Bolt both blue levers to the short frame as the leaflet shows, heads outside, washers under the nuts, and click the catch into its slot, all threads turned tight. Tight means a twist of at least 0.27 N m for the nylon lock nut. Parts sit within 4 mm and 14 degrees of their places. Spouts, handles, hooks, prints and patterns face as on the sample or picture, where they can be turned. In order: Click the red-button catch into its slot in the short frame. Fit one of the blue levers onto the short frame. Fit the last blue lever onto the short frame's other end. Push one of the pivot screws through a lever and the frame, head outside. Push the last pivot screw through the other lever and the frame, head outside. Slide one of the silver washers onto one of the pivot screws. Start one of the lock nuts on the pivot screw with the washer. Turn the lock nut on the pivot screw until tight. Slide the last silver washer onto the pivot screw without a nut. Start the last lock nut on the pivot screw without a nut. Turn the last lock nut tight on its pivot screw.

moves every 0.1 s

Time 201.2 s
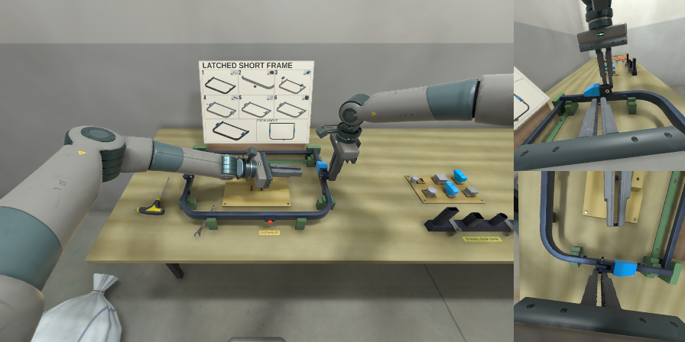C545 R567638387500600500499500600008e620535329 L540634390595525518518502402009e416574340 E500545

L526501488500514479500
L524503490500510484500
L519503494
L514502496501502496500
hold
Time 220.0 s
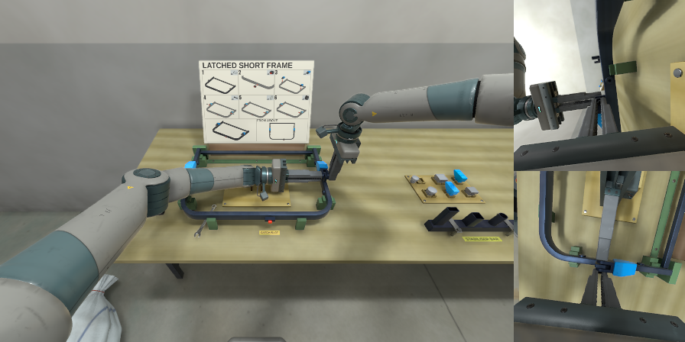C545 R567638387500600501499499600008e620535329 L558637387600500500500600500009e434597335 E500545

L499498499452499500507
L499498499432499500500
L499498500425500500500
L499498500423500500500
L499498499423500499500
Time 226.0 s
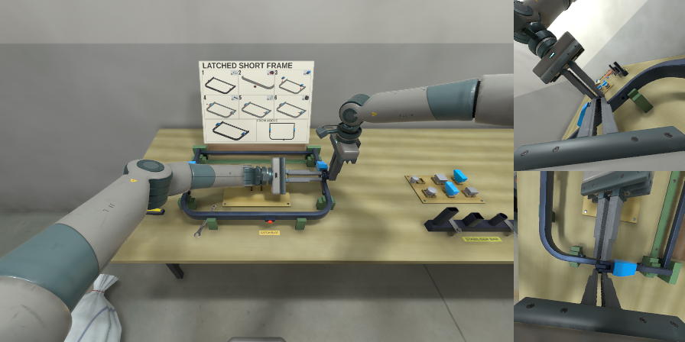C545 R567638387500600501499499600008e620535329 L558637387600500500500568427010e436593338 E500545

L499499499576500500500
L499499500573500500500
L499499500554500500500
L499499500531499500500
hold
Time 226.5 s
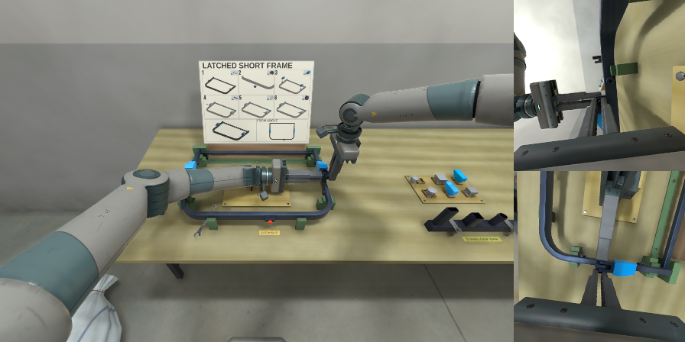C545 R567638387500600501499499600008e620535329 L558637387600500501500600499010e434598335 E500545

hold
hold
L499498500500500500500
hold
hold
hold
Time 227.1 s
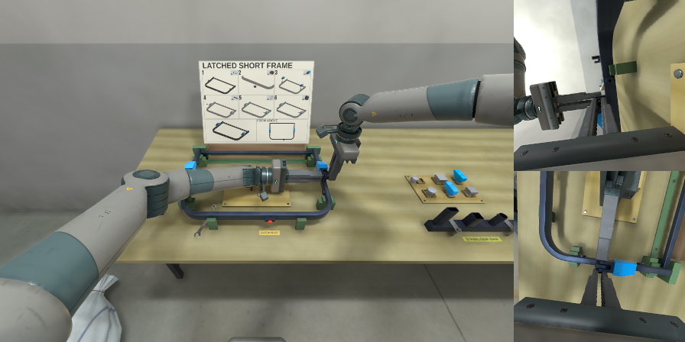C545 R567638387500600501499499600008e620535329 L558637387600500501500600500010e434598335 E500545

L499498499476500500510
L499498499452500500506
L500498500432499500500
L500499499426499500500
L500499499424500500500
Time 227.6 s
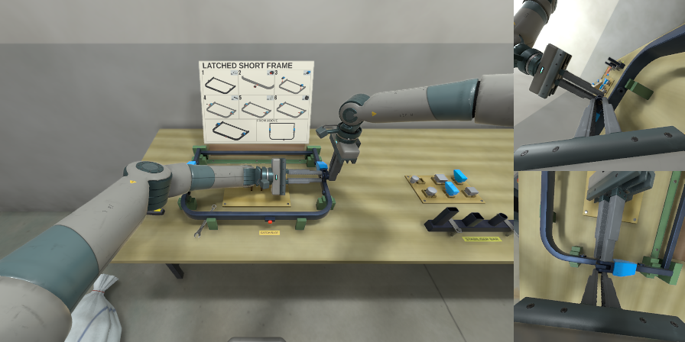C545 R567638387500600500499500600008e620535329 L558637387600500501500572431016e435594337 E500545

L499499498424500499500
L499498499424500499500
L499498499424500500500
L499498499424500500500
L499498499424500500500
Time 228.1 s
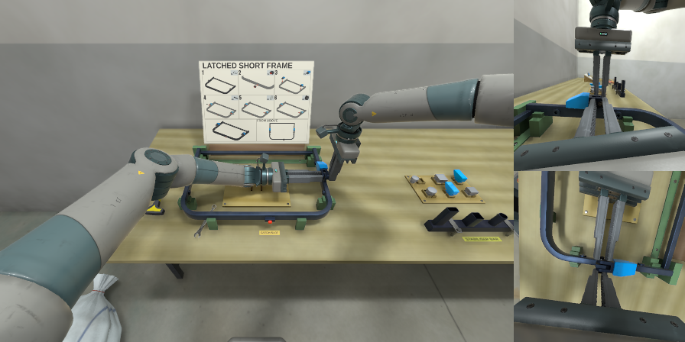C545 R567638387500600500499500600008e620535329 L558637387600500501501469405016e439587340 E500545

L499499499424500500500
L499499499424500500500
L500499498424500500500
L500499499427500500500
L499499499447500500500
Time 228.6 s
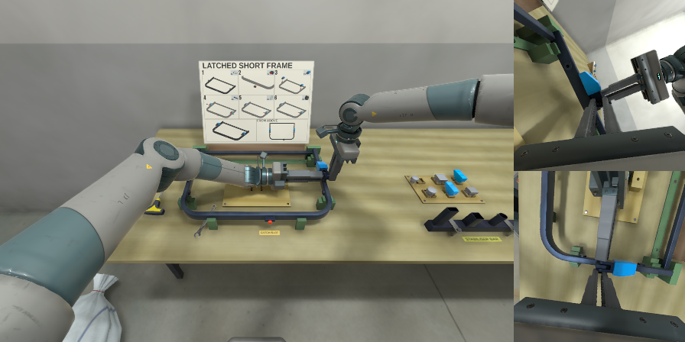C545 R567638387500600500499500600008e620535329 L558637387600500501500401485016e443581342 E500545

L499499499473500500484
L499498498512500500500e494510497
L499498498544500500500
L499498499566500500500
L499498499574500500500
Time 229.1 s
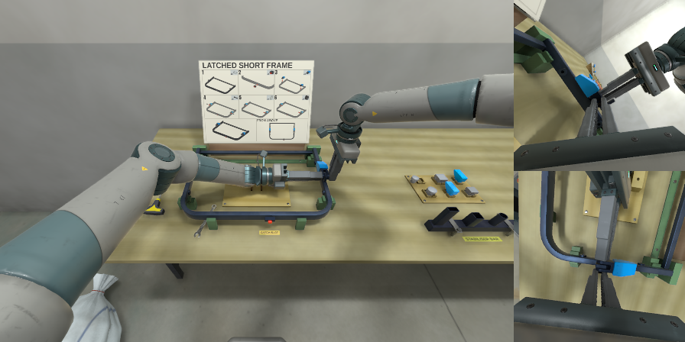C545 R567638387500600500499500600008e620535329 L558636387600500501501413450010e441583341 E500545

L499499499573500500500
L499499499569500500500
L499499499568500500500
L502500497570499501500
L501499497573500500500
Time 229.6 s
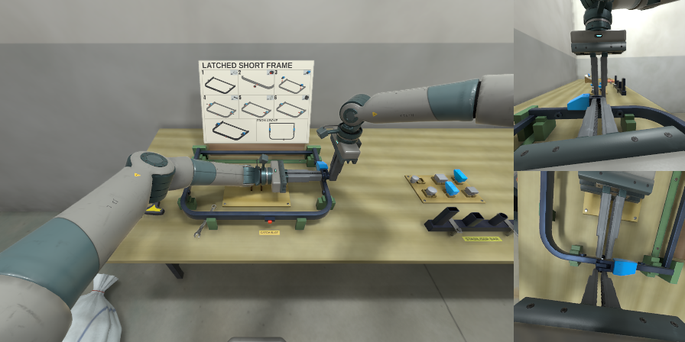C545 R568639387500600500499500600008e620535328 L558636387600499501501499400009e437588339 E500545

L501500497575500500500
L502500498576500501500
L502500498577500501500
L501499498576500501500
L501499499575500500500
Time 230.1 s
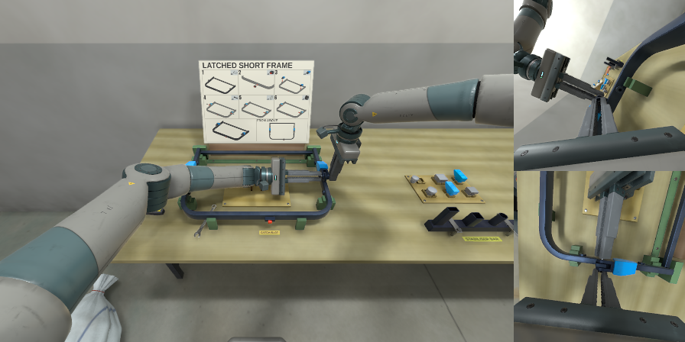C545 R568638387500600500499500600008e620535329 L558636387600500501500589455009e434595337 E500545

L501499499563500500500
L501499499540500500500
L502499499508500500510
L502499499473500501507
L501499499446500501500
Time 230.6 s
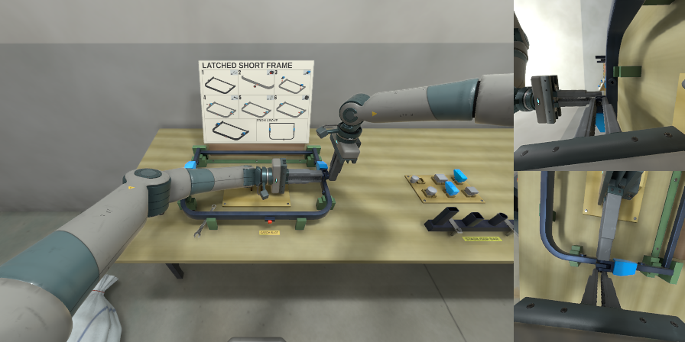C545 R568638387500600500499500600008e619535329 L558637387600500501500598479016e434598335 E500545

L499498499431500500500
L499498499425500500500
L499498499424500500500
L499498499424500500500
L499499498424500500500
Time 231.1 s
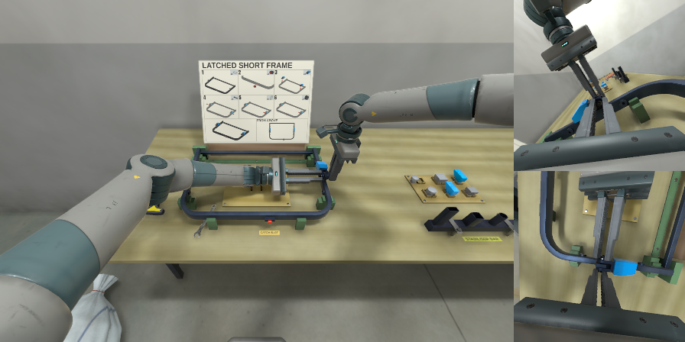C545 R568638387500600500499500600008e619535329 L558637387600500501501527404016e437590339 E500545

L499498498424500500500
L499498499424500500500
L500498499424500500500
L500499499424500500500
L500499498424500500500
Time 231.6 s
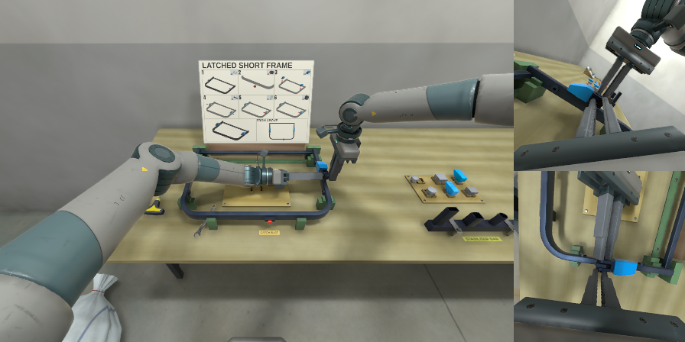C545 R568638387500600500499500600008e619535329 L558637387600500501501432426016e441584341 E500545

L500498498424500500500
L500498499433500500500
L499498499456500500500
L500498498488500500484e500505498
L500498498526500500500
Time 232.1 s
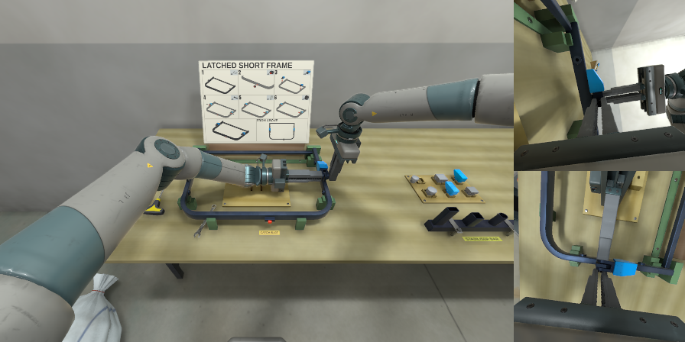C545 R568638387500600500499500600008e619535329 L558637387600500501500400496010e443580342 E500545

L500499498555500500500e491518494
L500498498571500500500
L499498498575500500500
L499498498572500500500
L500498498568501499500
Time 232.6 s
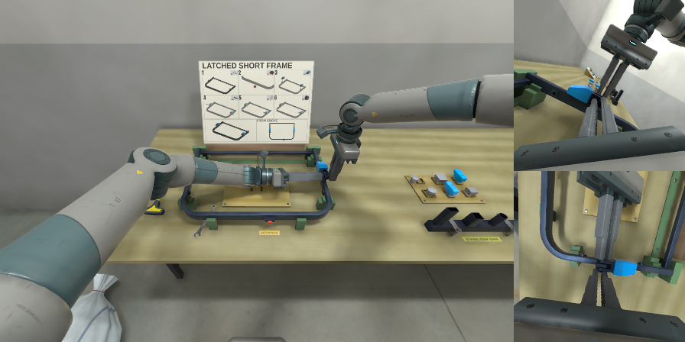C545 R568639387500600500499500600008e620535328 L558637387600500502502448414010e438586340 E500545

L500498498569501499500
L500498498572501500500
L500498498575500500500
L500498498576500500500
L500498498576500500500
